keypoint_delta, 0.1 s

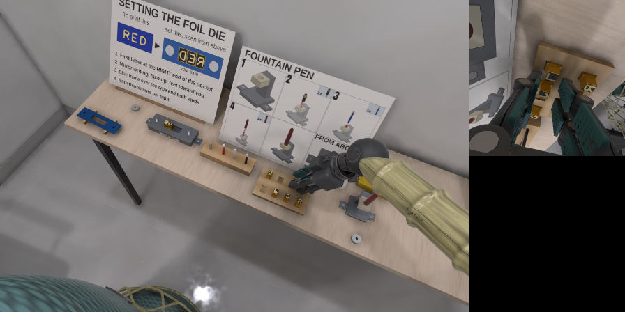R 230 748 361, -39 91 16, -40 0 -92, 26. Base. Camera 801, 4 86 51, 100 -5 0

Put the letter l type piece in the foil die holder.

R501503500499500500500500500 B500500500
